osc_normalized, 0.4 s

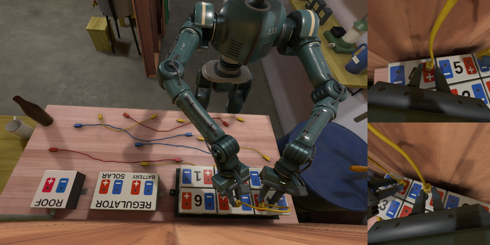R 712 -97 246, 56 32 -77, 50 -86 1, 16. L 710 30 202, 59 -22 -77, -34 -94 0, 30. Base. Camera 764 -301 836, -49 4 -87, -2 100 6

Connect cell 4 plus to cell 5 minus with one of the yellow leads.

[0.001, 0.119, -0.040, 0.000, 0.000, 0.000, 1.00, -0.138, 0.125, 0.137, 0.000, 0.000, 0.000, 0.46, 0.000, 0.000, 0.000]
